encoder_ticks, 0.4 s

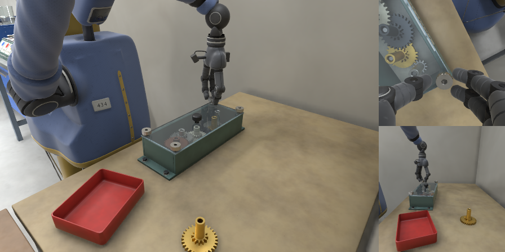R joints 139 3 -98 112 -64 42 59, 482 206 927, 0 -1 -100, -84 55 0, 30, tips 0 -27 177, 15 26 178, -15 26 178. Torso joints 354. Base. Camera 1000 -501 1283, -58 65 -48, 74 67 0
3625,2084,933,3326,1319,2530,2717,30,0,-27,177,15,26,178,-15,26,178,354,0,0,2048

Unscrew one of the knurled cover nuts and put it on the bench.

3593,2087,969,3325,1268,2515,3221,30,0,-27,177,15,25,178,-15,26,178,354,0,0,2048
